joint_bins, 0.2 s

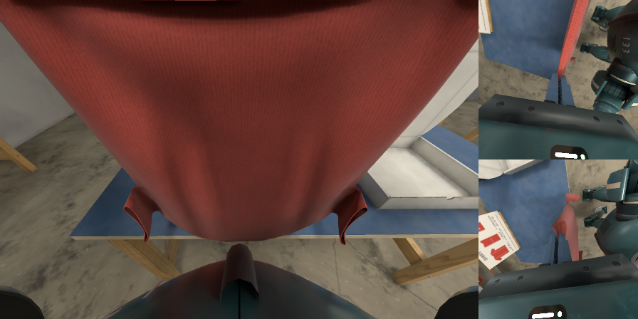R joints 162 36 -95 93 -39 115 -24, 262 -159 479, 24 0 -97, -97 -1 -24, 4. L joints 161 36 -93 93 -39 115 -21, 262 153 476, 24 1 -97, -97 -1 -24, 4. Torso joints 292. Base. Head 0 42. Camera 113 0 427, 74 0 -67, 0 -100 0

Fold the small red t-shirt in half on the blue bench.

128 128 128 128 128 128 128 4 128 128 128 128 128 128 128 2 128 128 128 128 128 128
